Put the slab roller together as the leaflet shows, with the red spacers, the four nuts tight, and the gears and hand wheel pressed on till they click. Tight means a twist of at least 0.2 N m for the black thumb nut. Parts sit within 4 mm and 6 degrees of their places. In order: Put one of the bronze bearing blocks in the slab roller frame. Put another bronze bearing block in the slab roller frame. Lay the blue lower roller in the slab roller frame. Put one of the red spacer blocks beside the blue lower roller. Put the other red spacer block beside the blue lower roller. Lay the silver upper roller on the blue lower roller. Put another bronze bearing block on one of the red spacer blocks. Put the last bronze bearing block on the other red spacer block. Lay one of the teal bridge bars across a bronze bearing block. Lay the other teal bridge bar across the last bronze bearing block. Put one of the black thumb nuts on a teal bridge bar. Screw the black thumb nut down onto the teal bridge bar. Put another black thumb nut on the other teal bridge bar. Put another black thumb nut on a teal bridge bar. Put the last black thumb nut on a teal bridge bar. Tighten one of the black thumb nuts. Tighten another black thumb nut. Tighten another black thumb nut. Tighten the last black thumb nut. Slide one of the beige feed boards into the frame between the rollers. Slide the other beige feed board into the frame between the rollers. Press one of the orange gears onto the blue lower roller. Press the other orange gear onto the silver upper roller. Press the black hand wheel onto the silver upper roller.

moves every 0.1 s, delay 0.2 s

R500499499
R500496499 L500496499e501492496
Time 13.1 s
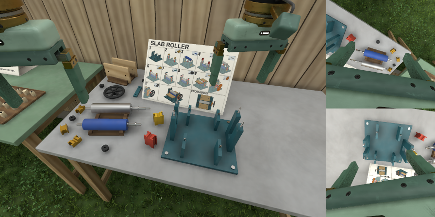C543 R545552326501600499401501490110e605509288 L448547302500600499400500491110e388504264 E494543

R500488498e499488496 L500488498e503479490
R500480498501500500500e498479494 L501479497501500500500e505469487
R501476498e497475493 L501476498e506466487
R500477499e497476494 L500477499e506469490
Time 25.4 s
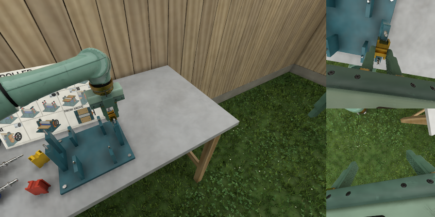C543 R599570300500600500475500597110e638540245 L452606347498600500587501549025e407550291 E494543

hold
hold
hold
L500508500500500500507
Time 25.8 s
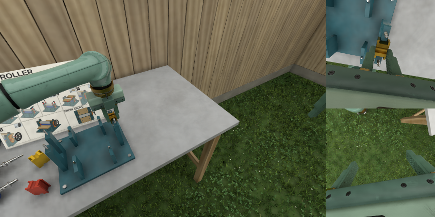C543 R599570300500600500475500597110e638540245 L452607347499600500587501549025e407550291 E494543

L499516500502499501500
L498514500510499505500
L498504500518500510500
L499499501523500513500
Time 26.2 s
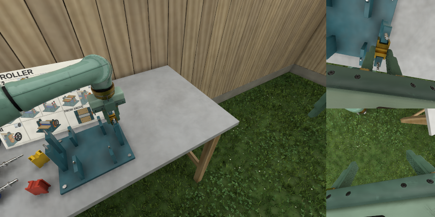C543 R599570300500600500475500597110e638540245 L452612347497600502586501550025e406553290 E494543

L499499500523500514500
L499499500523500513500
L499499500523500513500
L499499500523500513500
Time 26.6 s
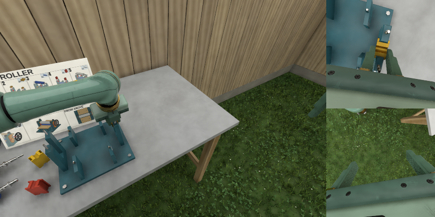C543 R599570300500600500475500597110e638540245 L452612347479592534587501550025e403554289 E494543

L499499499522500513500
L500499499519500511500
L500499499514500508500
L500500499507500504500
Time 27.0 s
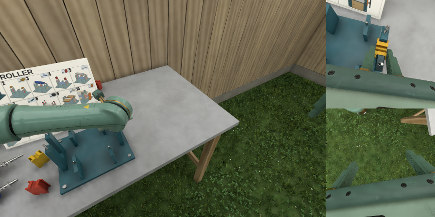C543 R598570300500600500475500597110e638540245 L451611348464570562587500550025e406557289 E494543

L500500499502500502500
hold
hold
L500510499498500499492
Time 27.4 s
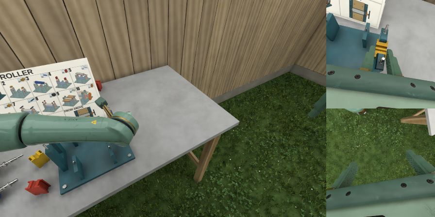C543 R599570300500600500475500597110e638540245 L451611348460562568587500550025e407558290 E494543

L500519499496500498500
L500523500
L500522499499500499500
L500523499
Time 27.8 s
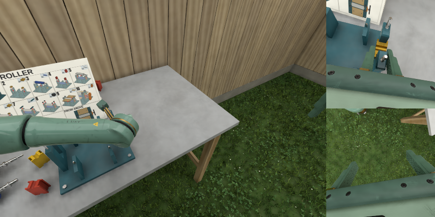C543 R599570300500600500475500597110e638540245 L452618348461565566587501550025e408561289 E494543

L500522499
L499518499
L500513499
L500507499
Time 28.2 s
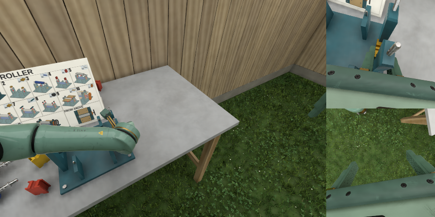C543 R599570300500600500475500597110e638540245 L451627348462565566587500550025e409565288 E494543

hold
hold
L500499500500500500500
hold
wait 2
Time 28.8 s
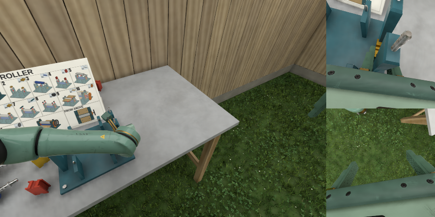C543 R599570300500600500475500597110e638540245 L451628348462565566587501550025e410566288 E494543

L500500500500500500522
hold
L500501499
hold
L500499499
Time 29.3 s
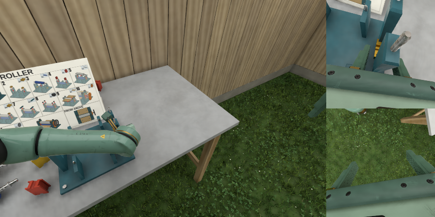C543 R599570300500600500475500597110e638540245 L452629348462565566587501550047e410566288 E494543

L500490500
L499479500
L500467499
L500458499
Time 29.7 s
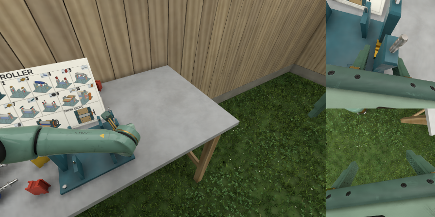C543 R599570300500600500475500597110e638540245 L451625348462565566587500550047e409565288 E494543

L500453500
L499451500
L496445498e492468502
L491439495
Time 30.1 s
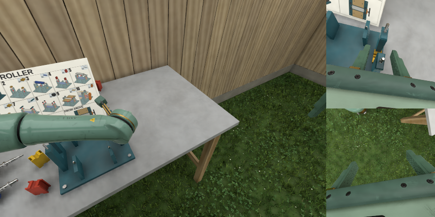C543 R599570300500600500475500597110e638540245 L452607347462565566587500550047e405556289 E494543

L481438488
L470443481499500500500
L459454474497503499500
L451467469494507499500
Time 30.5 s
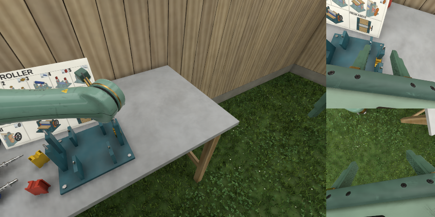C543 R598570300500600500475500597110e638540245 L446585344462565566587500549047e400545288 E494543

L446481465492511498500
L444491463491514497500
L443500462490515497500
L443506462491515497500
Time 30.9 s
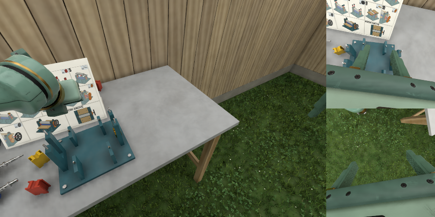C543 R599570300500600500475500597110e638540245 L427573331472571564592501539047e380538270 E494543

L444511463492514497500
L445515463493513498500
L445519464495510499500
L446523466498506499500
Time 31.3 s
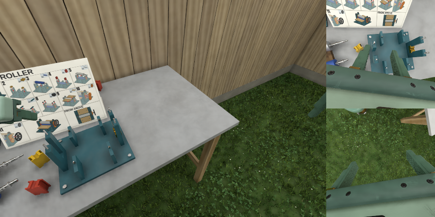C543 R599570300500600500475500597110e639540245 L401577314490581558599501516047e363541225 E494543

L454523471e508498444
L464521477
L476517485
L485513490
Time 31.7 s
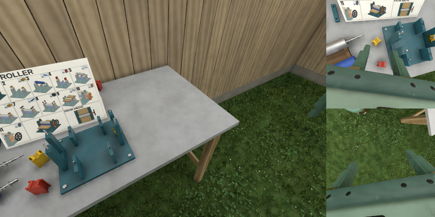C543 R599570300500600500475500597110e639540245 L383585302494582557599499511047e364539204 E494543

L493507495
hold
hold
hold
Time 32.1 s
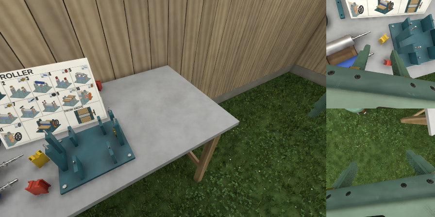C543 R599570300500600500475500597110e638540245 L378590299494582557599499511047e366539197 E494543

B501502503
B506511515
B513524533
B519535549
B522540556
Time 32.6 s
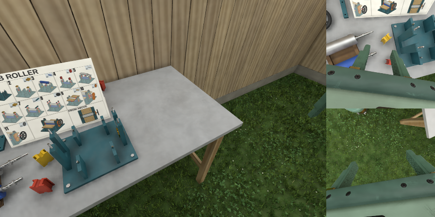C543 R598570300500600500475500597110e637540246 L377589299493582557599500511047e365539198 E494543

L498500500500500500500 B522539555
B518531544
B511519527
B506510514
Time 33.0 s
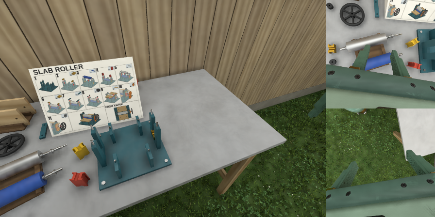C543 R599569300501600500475500597110e639540245 L378590299494582557599500511047e367539197 E494543

B508509515
B515515527
B522523539
B525528546
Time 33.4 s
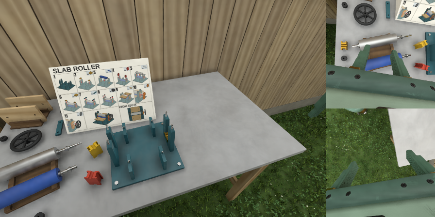C543 R598570300500600500475500597110e638540244 L377589299493582557599500511047e366539199 E494543

B526529548
B524526545
B520521536
B513513523
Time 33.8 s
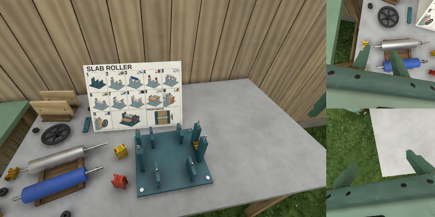C543 R599569300500600500475500597110e639540245 L378590299494582557599500511047e367539197 E494543

hold
L503498498
hold
hold
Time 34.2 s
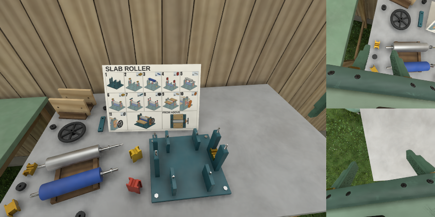C543 R599569300501600500475500597110e639540245 L378590299494582557599500511047e367539197 E494543

hold
hold
hold
hold
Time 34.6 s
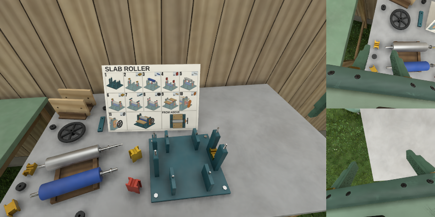C543 R599570300500600500475500597110e639540245 L378590299494582557599500511047e366539197 E494543

hold
L499513498
L498528495
L498545495
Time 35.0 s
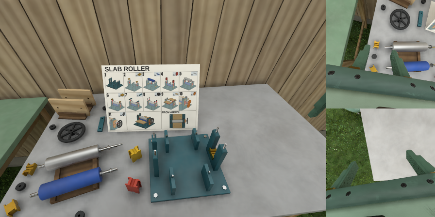C543 R599570300500600500475500597110e639540245 L378590299494582557599500511047e366539197 E494543

L499556496
L501559499
L501555502e494511522
L501542503
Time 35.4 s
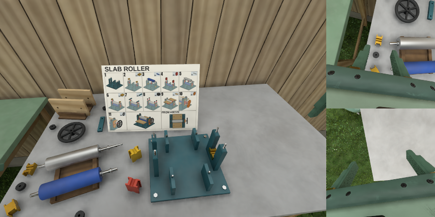C543 R599570300500600500475500597110e639540245 L377613297494582557599500511047e365540202 E494543

L500528503
L500514501
hold
hold
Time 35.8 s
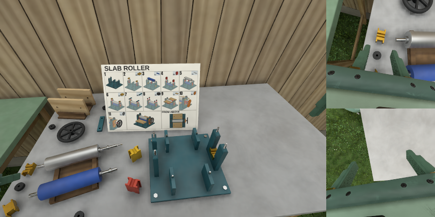C543 R599569300500600500475500597110e638540245 L377625298494582557599500511047e364542207 E494543

hold
L498508510
L497517519500499500500
L497524523
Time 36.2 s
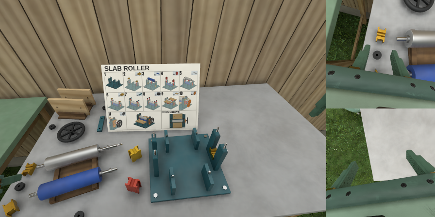C543 R599569300500600500475500597110e638540245 L377627300494582557599500511047e363543210 E494543

L497525523500499500500
L497523519500499500500e500506532
L498518513
L499509507
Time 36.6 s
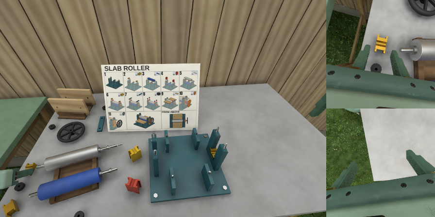C543 R599569300500600500475500597110e638540245 L376636308493582557599500512047e363546220 E494543

hold
hold
L500499500
L500499500500500500471
hold
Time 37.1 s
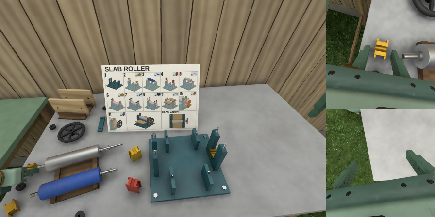C543 R599570300500600500475500597110e638540245 L375641311493582557599500513047e363548227 E494543

hold
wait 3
L500498500
L500486501
L500471505
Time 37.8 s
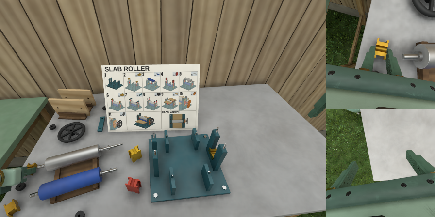C543 R599570300500600500475500597110e638540245 L375640311493582557599500513025e363548227 E494543

L505456514
L511447522
L523445526
L533447525
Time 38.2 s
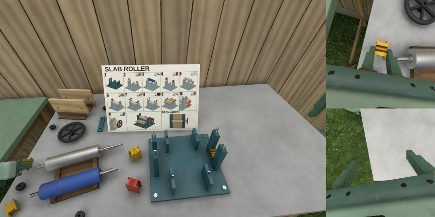C543 R599570300500600500475500597110e639540245 L377627315493582557599500513025e363545224 E494543

L543452523
L550458521
L557465518e507490541
L560470515500501500500
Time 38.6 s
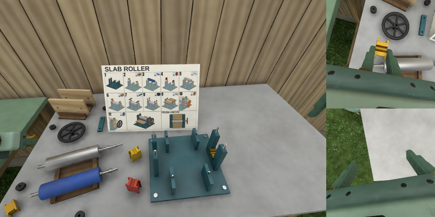C543 R599570300500600500475500597110e638540245 L391607324493582556599500513025e363543233 E494543

L563474511
L565479508
L566482506
L567485505e532483554
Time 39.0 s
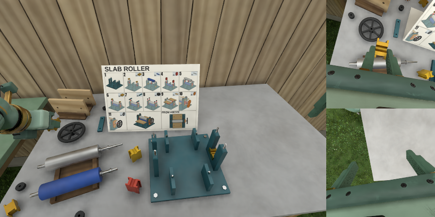C543 R599570300500600500475500597110e638540245 L412596330493582557599500512025e367539247 E494543

L568488502500501500500
L568491500
L568494497500501499500
L568496494
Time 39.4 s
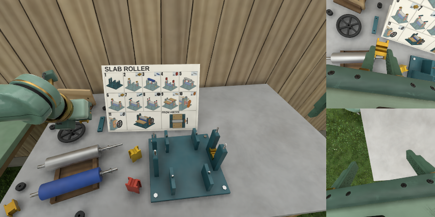C543 R599570300500600500475500597110e638540245 L440590332493582557599501512025e380533270 E494543

L568498490
L567501486
L562504480500501500500
L555507476
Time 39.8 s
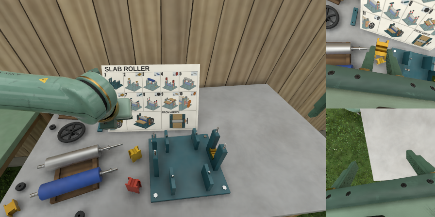C543 R599570300500600500475500597110e638540245 L468588330494582557599500511025e402528288 E494543

L539507476
L523507478
L510506482
L505504486
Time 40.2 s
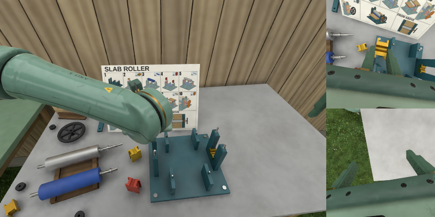C543 R598570300500600500475500597110e638540245 L492591321494582557599501510025e427524296 E494543

L502502492
hold
hold
hold
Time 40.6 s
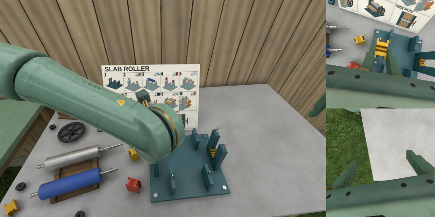C543 R598570300500600500475500597110e638540245 L494593316494582557599500510025e430524297 E494543

hold
L499509499498500500500
L498519499496501500500
L498522500
L498518500498500500500
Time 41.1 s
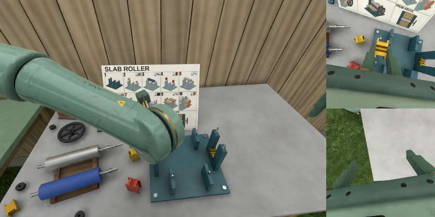C543 R598570300500600500475500597110e638540245 L494595316494583555599501510025e430527297 E494543

L499510499
L500503499
hold
hold
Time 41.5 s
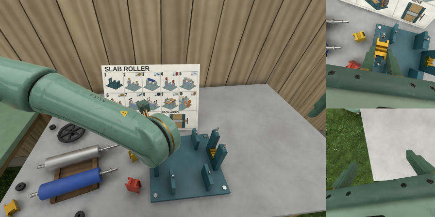C543 R599570300500600500475500597110e638540245 L493602316494585553600501510025e429530298 E494543

L500500500
L500502499
L500504499500501501500
L500505499
L500505500
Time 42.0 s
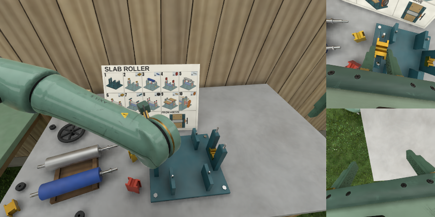C543 R599570300500600500475500597110e638540245 L493603316494585553600501509025e430531298 E494543

L500505499
L500504499
L499504499
L499504499
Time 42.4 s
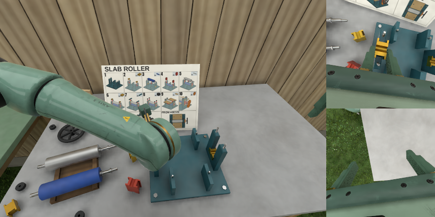C543 R599570300500600500475500597110e638540245 L493605316494585553600502509025e430532298 E494543

hold
L500500499
hold
hold
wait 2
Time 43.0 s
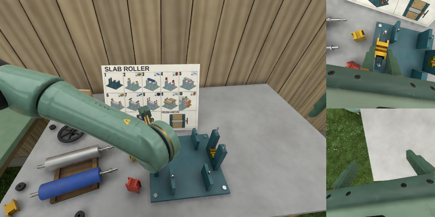C543 R599570300500600500475500597110e638540245 L493606316494585553600502509025e430534298 E494543

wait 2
L499508498500500499507
L499516497501500499500
L498514498510500501500
L499505498519499502500
L499500499523499502500
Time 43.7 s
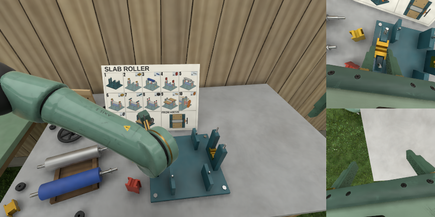C543 R599570300500600500475500597110e638540245 L493611316494582557600501509025e432537299 E494543

L499499498520500502500
L499500498512500501500
hold
hold
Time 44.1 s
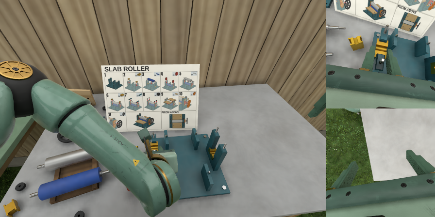C543 R598570300500600500475500597110e638540245 L493611316492563578600500510025e442538299 E494543

hold
L499510498498500500492
L499519499496500500500
L499524499e497520500
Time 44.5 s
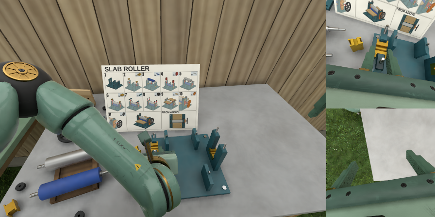C543 R598570300500600500475500597110e638540245 L493612316492563577600500510025e442539299 E494543

L499523499
L499524499
L499523499499500500500
L499520499
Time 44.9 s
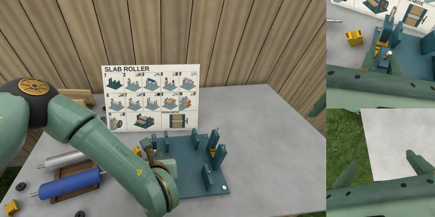C543 R598570300500600500475500597110e638540245 L493621316492565576600500510025e442545299 E494543

L499514499
L499507499
hold
hold
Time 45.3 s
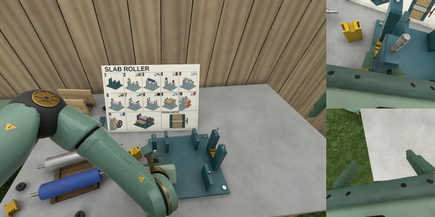C543 R598570300500600500475500597110e638540245 L493629316492566575600500510025e443551299 E494543

L500499499500500500500
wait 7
L500500499500500500528
L499500499
hold
L499500500
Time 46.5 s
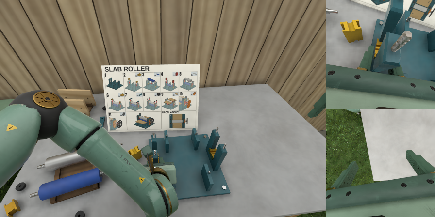C543 R598570300500600500475500597110e638540245 L493629316492566575600501510053e443552299 E494543

L499498500
L499489500
L500477500
L500466499
L500459499
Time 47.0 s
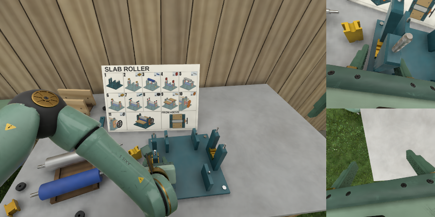C543 R598570300500600500475500597110e638540245 L493626316492566575600500510053e442548299 E494543

L500456500
L498456500499498499500
L490459498495491491500
L482464495491483483500
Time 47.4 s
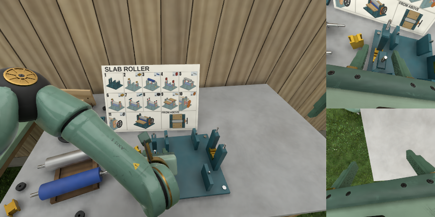C543 R599570300500600500475500597110e638540245 L493611316493566575600500510053e440539299 E494543

L474476493487475476500
L470487491484470473500
L469495491483466473500
L470499491482464476500
